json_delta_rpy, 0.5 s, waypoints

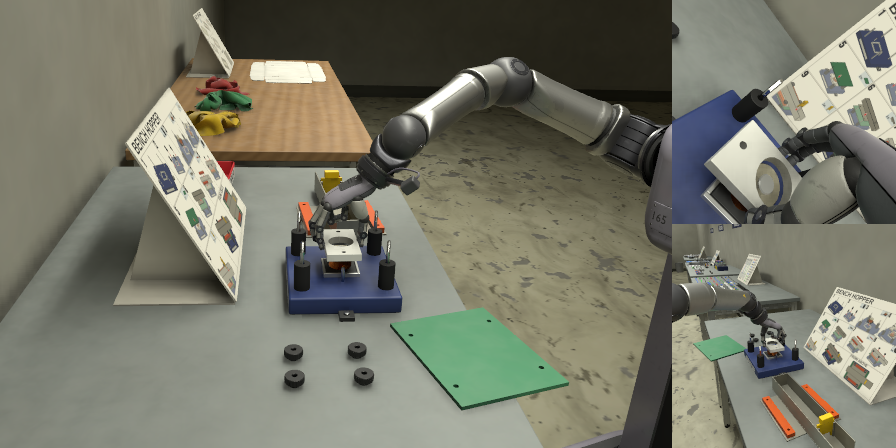R 672 -179 82, 0 0 -100, 95 -30 0, 50, tips 12 8 104, 20 70 105, 5 70 105, -9 32 50. Base. Camera 1088 725 522, -38 -84 -38, -92 40 4

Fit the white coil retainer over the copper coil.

{"arm": {"position": {"x": -0.6, "y": 0.1, "z": -14.1}, "grip": 0.44, "thumb": {"thumb_x": 3.0, "thumb_y": 36.8, "thumb_z": -10.0}, "index": {"index_x": -1.4, "index_y": -18.8, "index_z": -3.0}, "middle": {"middle_x": -0.4, "middle_y": -18.8, "middle_z": -4.9}, "ring": {"ring_x": 0.0, "ring_y": -0.1, "ring_z": 0.0}}, "base": {"forward": -0.2, "left": 0.0, "turn_left": 0.0}}
